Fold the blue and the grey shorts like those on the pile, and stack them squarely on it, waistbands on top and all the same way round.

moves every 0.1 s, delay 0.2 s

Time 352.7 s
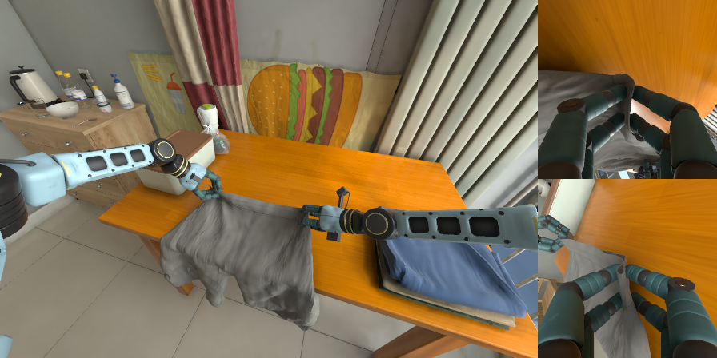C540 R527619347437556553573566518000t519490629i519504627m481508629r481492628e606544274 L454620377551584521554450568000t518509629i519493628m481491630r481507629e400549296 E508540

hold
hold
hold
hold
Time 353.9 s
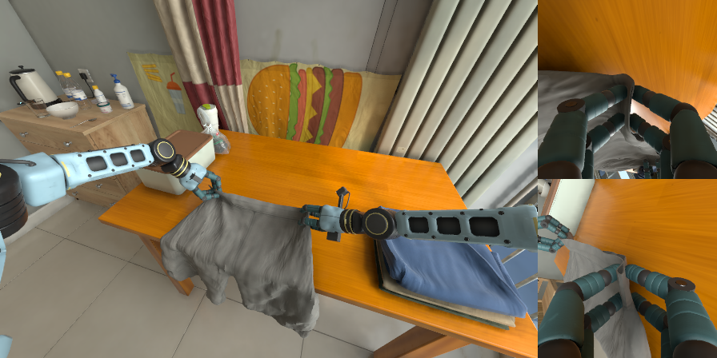C540 R527619347437556553573566518000t519490629i519504627m481508629r481492628e606544274 L454620377551584521554450568000t518509629i519493628m481491630r481507629e400549296 E508540

B513498500
L501499500 B523496500
B531495500
B540493500
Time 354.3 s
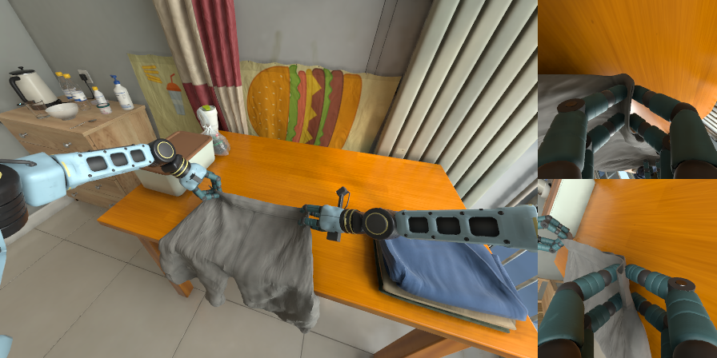C540 R527619348437556553573566518000t519490629i519504627m481508629r481492628e606544275 L454619377551583522554450567000t518509629i519493628m481491630r481507629e401549297 E508540

B546492500
B552491500
B555491500
B557491500
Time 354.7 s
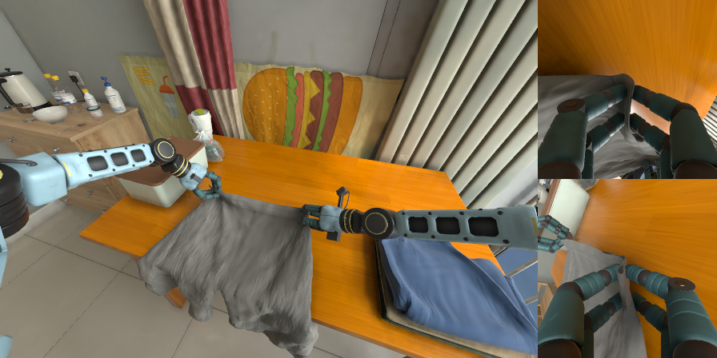C540 R527619348437556553573566518000t519490629i519504627m481508629r481492628e605544272 L454619377551584521554450568000t518509629i519493628m481491630r481507629e400549294 E508540

B557490500
B555490500
B552491500
B547492500
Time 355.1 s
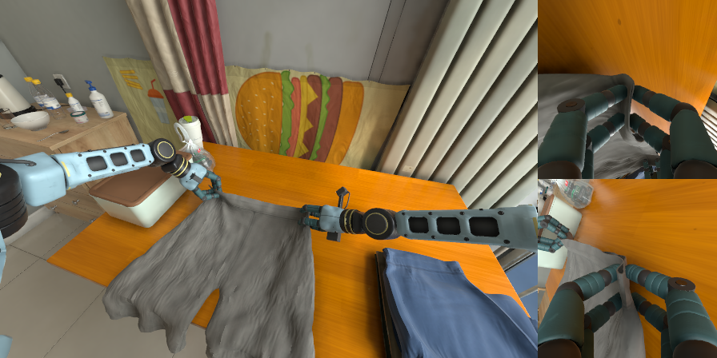C540 R527619347437556553573566518000t519490629i519504627m481508629r481492628e605544271 L454619376551584521554450568000t518509629i519493628m481491630r481507629e400549293 E508540

B541493500
B534494500
B525496500
B516498500
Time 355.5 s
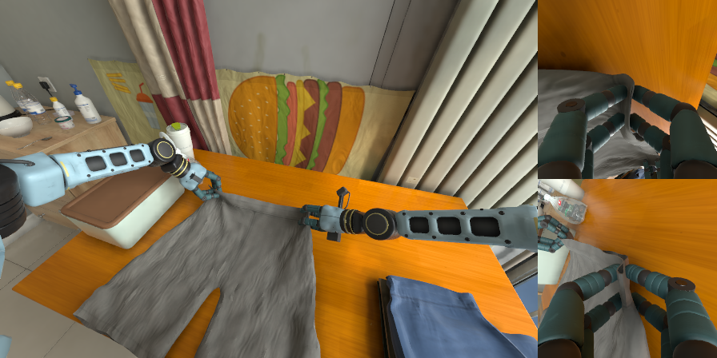C540 R527619347436556553573566518000t519490629i519504627m481508629r481492628e605543272 L454619376550584521554450568000t518509629i519493628m481491630r481507629e399549293 E508540

hold
hold
hold
hold
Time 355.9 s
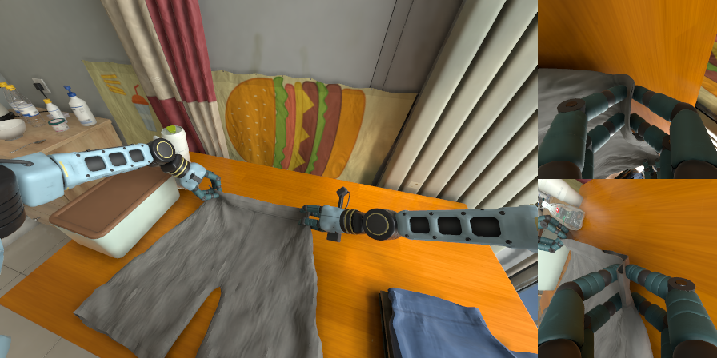C540 R527619347436556553573566518000t519490629i519504627m481508629r481492628e606543273 L454619376550584521554450568000t518509629i519493628m481491630r481507629e400549295 E508540

hold
hold
hold
hold
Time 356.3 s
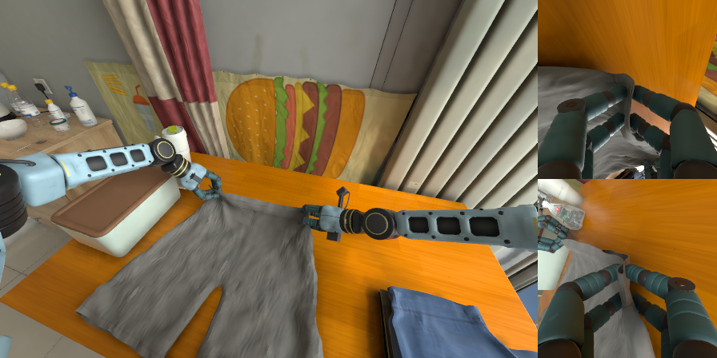C540 R527619347437556553573566518000t519490629i519504627m481508629r481492628e606544274 L454619376551584521554450568000t518509629i519493628m481491630r481507629e400549296 E508540

R503501501496501499500 L504500502498497502500
R507503504492502498500 L508502506497495505500
R509505506489503497500 L511505509496493507500
R510507507488504497500 L512506510495492508500
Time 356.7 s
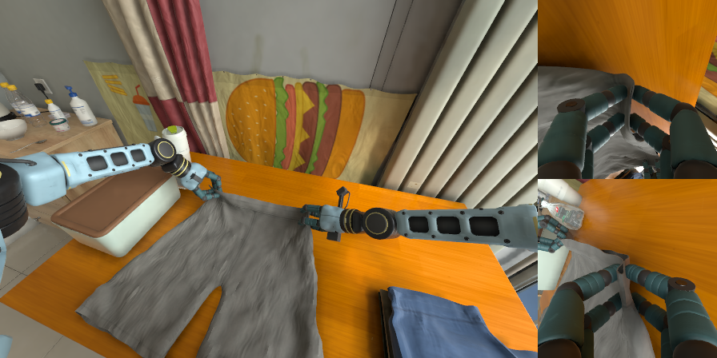C540 R527620348437557553573566516000t519490629i519504627m481508629r481492628e606543274 L454619377550584521554451569000t518509629i519493628m481491630r481507629e401549296 E508540

R510507507487504497500 L511507509495491508500
R510508508487504497500e494503506 L511508508495491508500
R509509508487503497500e495508506 L511508508495491508500
R508510508487503496500e495512507 L510509508495491508500
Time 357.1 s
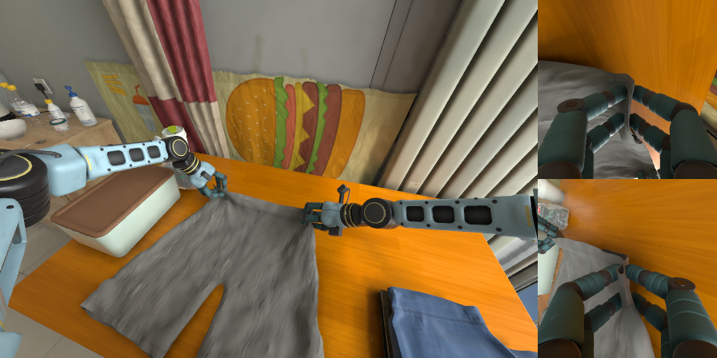C540 R530622350441565547576565505000t519490629i519504627m481508629r481492628e604542276 L457622380541589520551459576000t518509629i519493628m481491630r481507629e407548300 E508540

R508511507487502496500e494514508 L510510508495492508500
R508511508487502496500e494517508 L509511507495492507500
R507512508487502496500e492518509 L509512506495492507500
R507513508487502496500 L508513505495492507500
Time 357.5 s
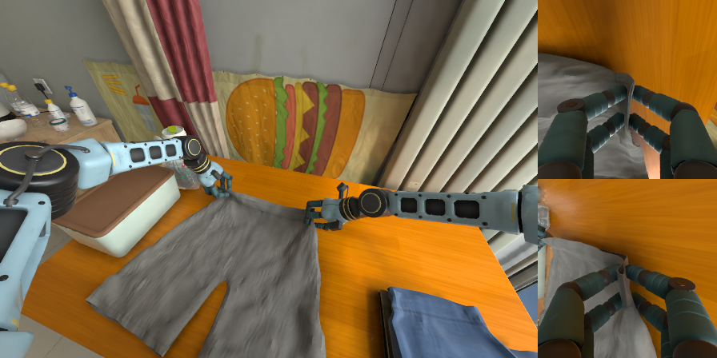C540 R532626352444574538578562494000t519490629i519504627m481508629r481492628e602544278 L460625383531593518547468582000t518509629i519493628m481491630r481507629e415547305 E508540

R506514508487502496500 L508515504495492507500e536508512
R506514507487502496500 L507514505496493506500e538507511
R504510505e488514510 L506510503497495505500
hold
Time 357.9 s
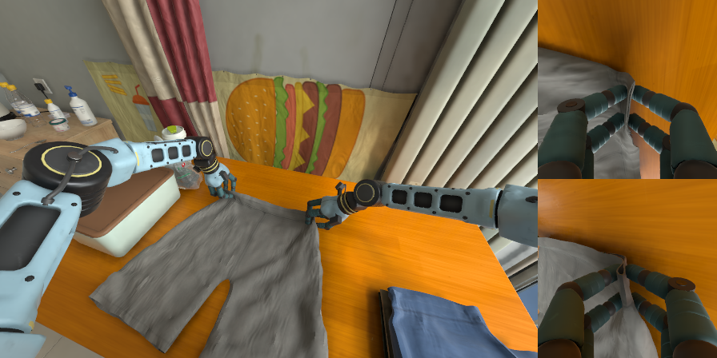C540 R535630355448581528580557484000t519490629i519504627m481508629r481492628e599549281 L462630385523596515542476588000t518509629i519493628m481491630r481507628e424549308 E508540

R501501501498500499500
hold
hold
hold
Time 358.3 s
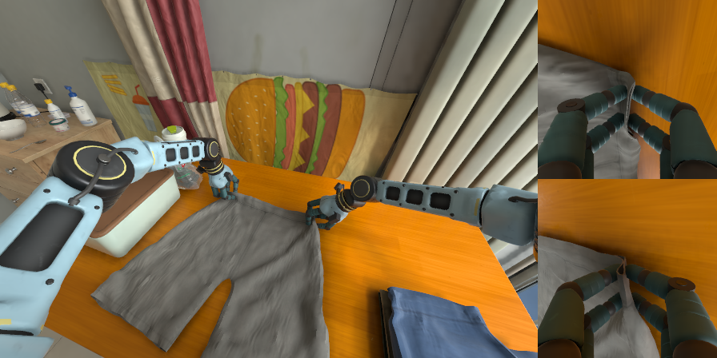C540 R535632356450583523581555479000t519490629i519504627m481508629r481492628e597552283 L464632385519597514540479589000t518509629i519493628m481491630r481507628e431550309 E508540

Lt501483491i500525484m500528482r500475484
Rt500516492i500480488m500476486r500524486 L500500499501500499500t501484492i500524486m500526484r500476485
Rt500513494i500485491m500481490r500519490 L500500499502500499500t500488495i500518491m500520489r500482491
R501499498t500511495i500487493m500483491r500517491 L500500500t500499500i500503499m500505498r500497499
Rt500508497i500492496m500489495r500511495 L501499500502500499500t501506502i500492502m500494501r500508502
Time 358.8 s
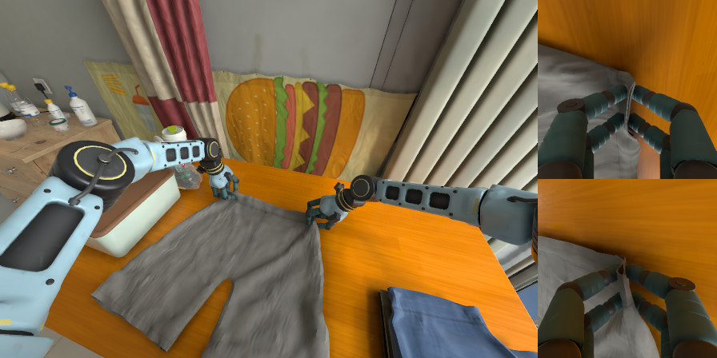C540 R536632356450584523581554479000t519490629i519504627m481508629r481492628e596552283 L464632386520597514540479589000t518509629i519493628m481491630r481507628e431550309 E508540

Rt500499500i500504501m500501500r500499500 L501499501502500499500t501510502i500488502m500490501r500512502
R501499499t500493502i500512503m500509502r500491502 L501499501503500499500t501510501i500487502m500489501r500513502
R501499499t500490502i500515503m500513502r500488502 L500499501
R502499499t500491502i500514503m500512502r500488502 L500498501503501499500t500503500m500495500
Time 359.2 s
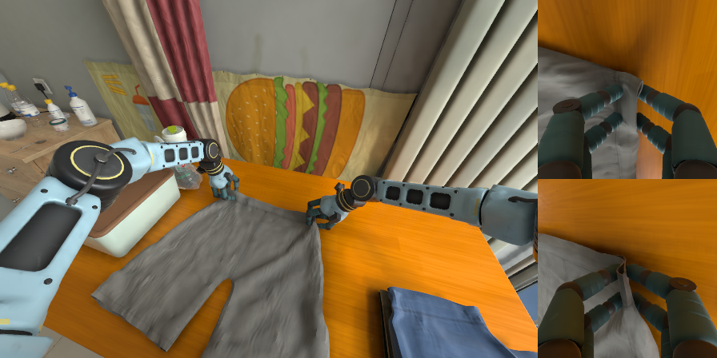C540 R536632356450584523581554479002t519488629i519507628m481509629r481491629e597552283 L464632386521596516540477589015t519517631i519485630m481485631r481515630e430550309 E508540

R502499498t500494500m500508501 L500498502t500504500i500495500m500495500r500505500
R505499497t500497500 L501498505504501498500r500503500
R508499496t500498500i500503500m500503500r500497500 L501498509506501497500t500504500i500496500m500497500r500503500e496510500
R516499494 L502498515508501496500m500498500r500502500e497515500
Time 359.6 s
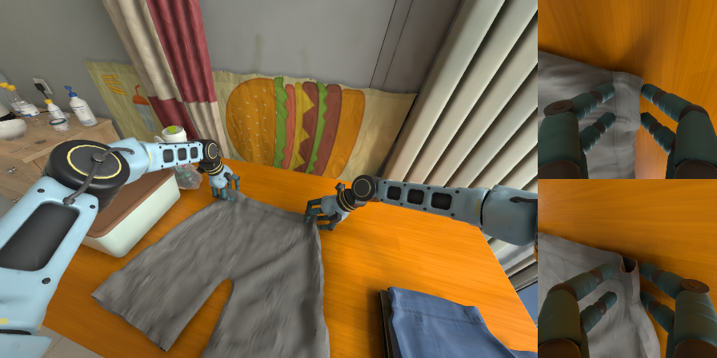C540 R536632356450584523581554479027t519478631i519521631m481521631r481479631e597552282 L464632387522596519540474588028t519522631i519478631m481478631r481522631e430549309 E508540

R523499491t500498500i500503500m500503500r500497500 L502498520510501495500t500503500i500497500m500497500r500503500e498519500
R528497490t500498500i500502500 L503495521512503494500
R530494490t500497500i500502500m500503500r500498500 L503492519512504494500t500502500i500497500m500497500r500503500
R526485491m500502500r500498500 L503483514512505494500
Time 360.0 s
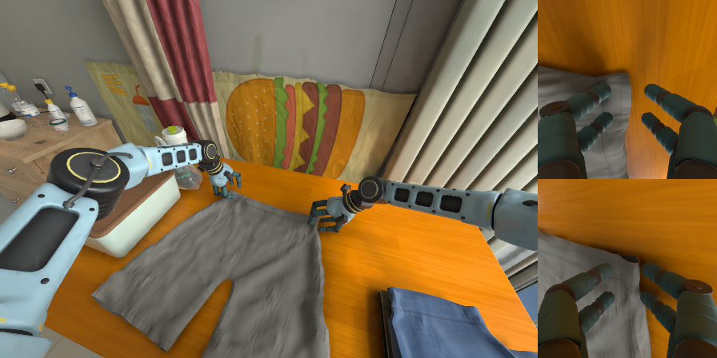C540 R541632354450584523581554479031t519476631i519524631m481524631r481476631e600552281 L465632392526593526540465585036t519526631i519474631m481475631r481525631e429553309 E508540

R519479492t500498500i500502500r500498500 L503477509510506495500t500501500r500502500
R511477494m500501500 L503476503509509499500m500499500
R505479495t500499500i500502500m500501500 L501479500507512503500t500501500i500499500m500499500
R502483495r500499500 L500484497506516508500
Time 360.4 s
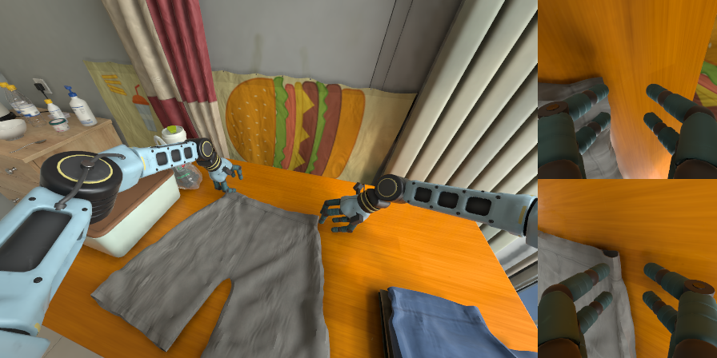C540 R549628352450583524581554480036t519474631i519526631m481526631r481474631e605550276 L466627397533588535542453578039t519528631i519472631m481472631r481528631e426554308 E508540

R500486494t500499500m500501500r500499500 L499488495506517511500m500499500r500501500
R499487492m500501500r500499500e502489496 L498489492505518513500
R498487490t500499500i500501500m500502500r500498500e503490495 L497490490505518513500t500501500i500499500m500499500
R498486488 L496489488505519514500
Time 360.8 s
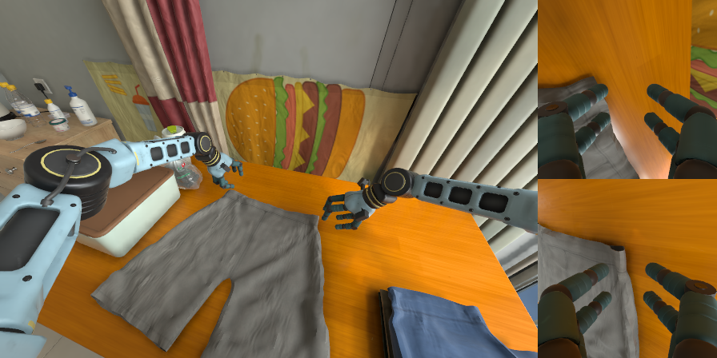C540 R550623351450584523581554479038t519473631i519527631m481527631r481473631e607548273 L466622397532588536557452566041t519528631i519472631m481472631r481528631e424551308 E508540

R497485486t500499500i500502500 L495490487505519514500m500499500r500501500
R497485485t500499500i500501500 L495489486505519514500
R497484483t500498500i500502500m500501500r500499500 L494490484505518513500t500501500i500499500e489489495
R496483482t500499500i500501500 L493489483505518513500e485492493
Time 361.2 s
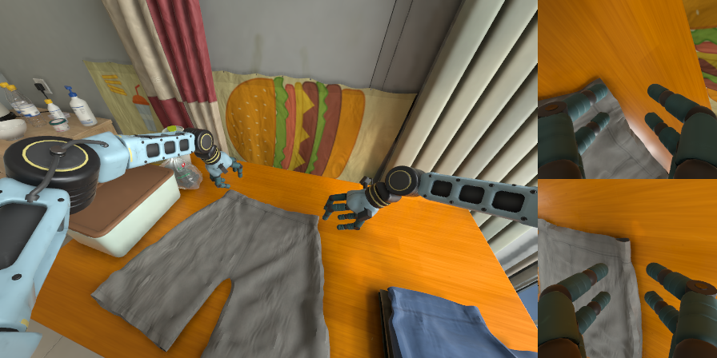C540 R549618347450584523581554480040t519472631i519528631m481528631r481472631e609544271 L465619394526590535576459550042t519529631i519471631m481471631r481529631e422547307 E508540

R496483481t500499500i500501500m500502500r500499500 L493489482505518513500m500499500r500501500e483494492
R496482480t500499500r500499500 L492489481505519514500e483493491
R495482479i500501500r500498500e510497486 L492488481505519514500i500499500r500501500e484493491
R495481479t500499500 L492488480505519514500e484492491
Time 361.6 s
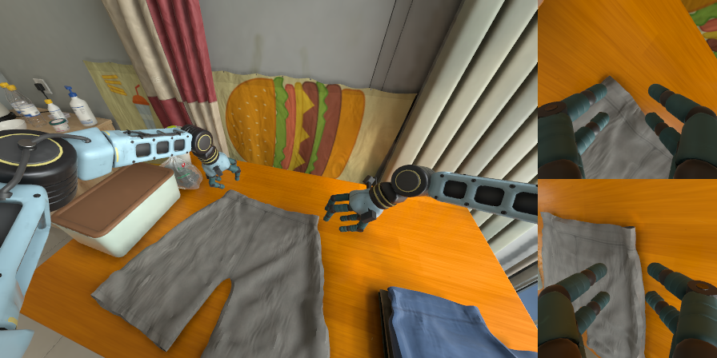C540 R548613342450584524581554479042t519471631i519529631m481529631r481471631e612541267 L462616389520591535589468532043t519530631i519470631m481470631r481530631e417543305 E508540

R495482480i500501500r500499500 L492488480505517513500e484494491
R496486485 L494491485503513509500
L497495491502507505500
L499498496
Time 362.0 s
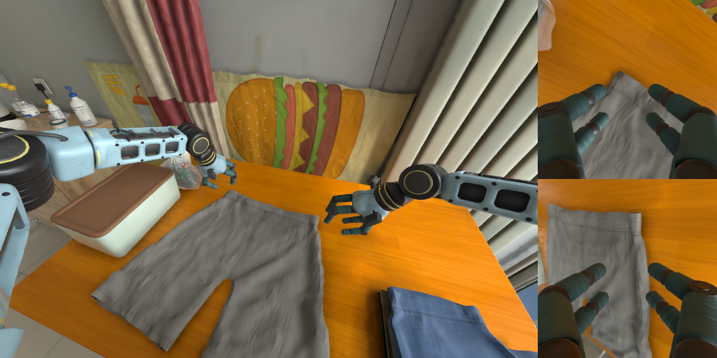C540 R547608336450584524581554479044t519470631i519530631m481530631r481470631e614539263 L460613383513592537597481512044t519530631i519470631m481470631r481530631e412540302 E508540

hold
hold
hold
E501502
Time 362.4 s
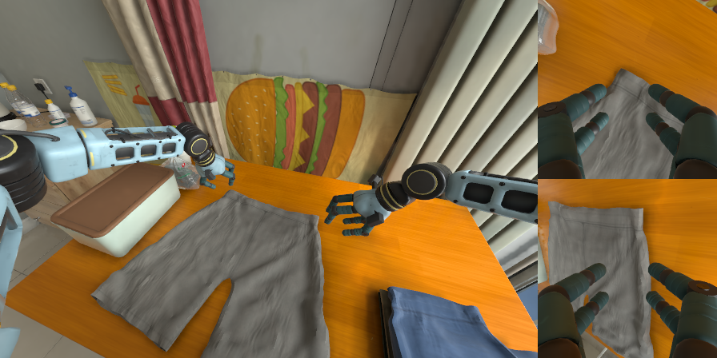C540 R546607335450584523581554479044t519470631i519530631m481530631r481470631e615539261 L459612382512592538598484508044t519530631i519470631m481470631r481530631e410540301 E508540

E507518
L500499499 E517543
E526566
E528571
E521553
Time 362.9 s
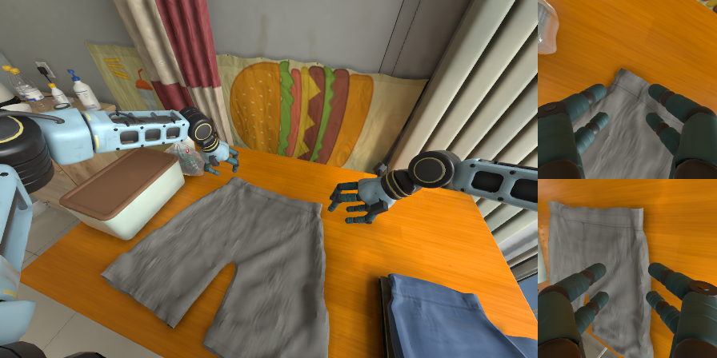C545 R550605334451584525581554477044t519470631i519530631m481530631r481470631e616537258 L465610384514592537599483504044t519530631i519470631m481470631r481530631e412538305 E510545

hold
hold
hold
hold
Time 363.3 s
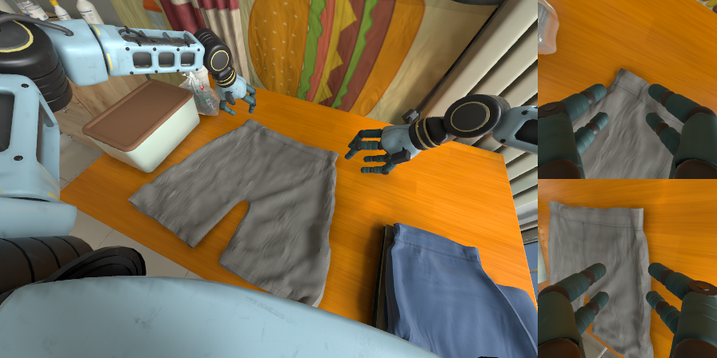C558 R559601332453584529578554470044t519470631i519530631m481530631r481470631e618533251 L478606390517592536599483496044t519530631i519470631m481470631r481530631e419534315 E515558

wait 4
L500499498 B500502499
L501499498 B500503498
L502499498 B499505498
L502500497 B499506498
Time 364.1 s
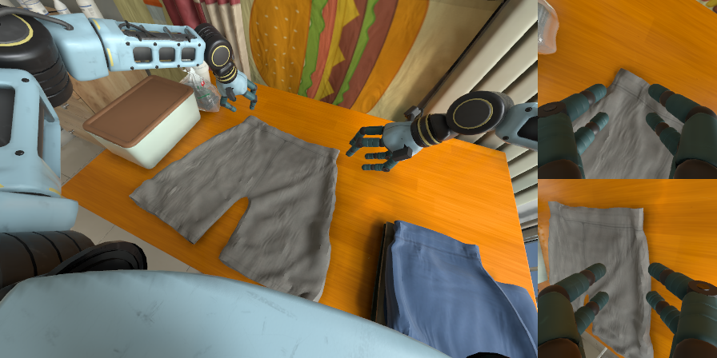C558 R559601332453584529578554469044t519470631i519530631m481530631r481470631e618533251 L478606390517592536599484496044t519530631i519470631m481470631r481530631e419534315 E515558

L504500497500499500500 B499507497
L504500496 B500508496
L506500496 B500509496
L506499496500499500500 B499510495
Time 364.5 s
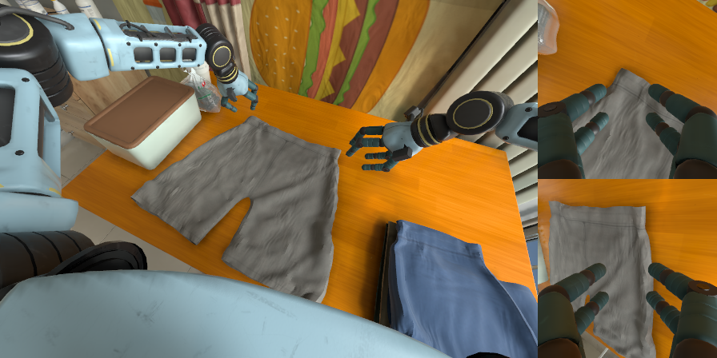C558 R559601332453584529578554470044t519470631i519530631m481530631r481470631e618533251 L479606390517592536599484496044t519530631i519470631m481470631r481530631e420534315 E515558

L506499496500499500500 B499511494
L507498495500498500500 B499513494
L507499495 B499514494
L508500495500498500500 B499515494
